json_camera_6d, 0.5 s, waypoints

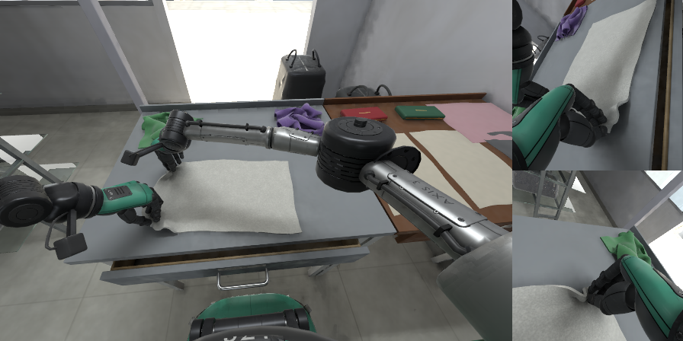R -264 -13 562, -7 62 78, -73 -56 38, 0, tips 16 38 125, 23 51 126, 3 49 126, -13 47 122, -27 49 109. L -259 119 453, -3 64 77, -69 54 -48, 2, tips 14 -35 125, 22 -51 126, 5 -51 126, -13 -48 122, -27 -49 110. Base. Head -5 42. Camera 1264, 1 -63 -78
{"right": {"position": [-0.264, -0.013, 0.562], "rotation": [-0.678, 0.540, -0.499, -0.731, -0.564, 0.384], "gripper": 0.000, "thumb": [0.016, 0.038, 0.125], "index": [0.023, 0.051, 0.126], "middle": [0.003, 0.049, 0.126], "ring": [-0.013, 0.047, 0.122], "little": [-0.027, 0.049, 0.109]}, "left": {"position": [-0.259, 0.119, 0.453], "rotation": [0.725, 0.539, -0.429, -0.688, 0.544, -0.480], "gripper": 0.002, "thumb": [0.014, -0.035, 0.125], "index": [0.022, -0.051, 0.126], "middle": [0.005, -0.051, 0.126], "ring": [-0.013, -0.048, 0.122], "little": [-0.027, -0.049, 0.110]}, "base": [0.000, 0.000, 0.000], "head": [-0.087, 0.735]}

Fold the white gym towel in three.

{"right": {"position": [-0.225, -0.045, 0.525], "rotation": [-0.670, 0.477, -0.570, -0.717, -0.616, 0.327], "gripper": 0.000, "thumb": [0.017, 0.064, 0.115], "index": [0.020, 0.038, 0.120], "middle": [0.005, 0.041, 0.122], "ring": [-0.013, 0.047, 0.122], "little": [-0.027, 0.050, 0.109]}, "left": {"position": [-0.220, 0.088, 0.416], "rotation": [0.714, 0.547, -0.436, -0.686, 0.423, -0.592], "gripper": 0.000, "thumb": [0.017, -0.060, 0.115], "index": [0.020, -0.039, 0.121], "middle": [0.005, -0.044, 0.122], "ring": [-0.013, -0.047, 0.122], "little": [-0.028, -0.049, 0.110]}, "base": [0.000, 0.000, 0.000], "head": [-0.088, 0.736]}
